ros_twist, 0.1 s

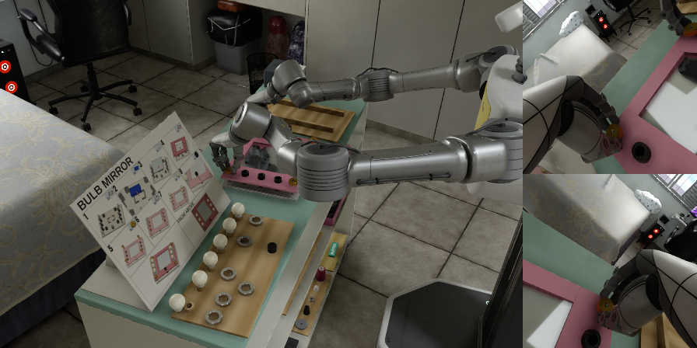R 777 -84 879, 0 1 -100, 99 -11 0, 18, tips 16 33 134, 26 67 136, 7 67 135, -11 45 62. L 769 146 880, -1 1 -100, -94 35 1, 18, tips 16 -33 134, 26 -67 135, 7 -68 135, -11 -45 62. Base. Camera 242 1255 1740, 29 -76 -59, -93 -36 -1

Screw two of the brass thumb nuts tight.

right_twist: {linear: {x: 0.000, y: 0.000, z: 0.000}, angular: {x: 0.02, y: 0.02, z: -1.54}}
right_gripper: {position: 0.003}
right_thumb: {thumb_x: 0.000, thumb_y: 0.000, thumb_z: 0.000}
right_index: {index_x: 0.000, index_y: 0.000, index_z: 0.000}
right_middle: {middle_x: 0.000, middle_y: 0.000, middle_z: 0.000}
right_ring: {ring_x: 0.000, ring_y: 0.000, ring_z: 0.000}
left_twist: {linear: {x: 0.000, y: 0.000, z: 0.000}, angular: {x: -0.01, y: 0.00, z: -1.51}}
left_gripper: {position: 0.003}
left_thumb: {thumb_x: 0.000, thumb_y: 0.000, thumb_z: 0.000}
left_index: {index_x: 0.000, index_y: 0.000, index_z: 0.000}
left_middle: {middle_x: 0.000, middle_y: 0.000, middle_z: 0.000}
left_ring: {ring_x: 0.000, ring_y: -0.008, ring_z: -0.009}
cmd_vel: {linear: {x: 0.000, y: 0.000}, angular: {z: 0.00}}
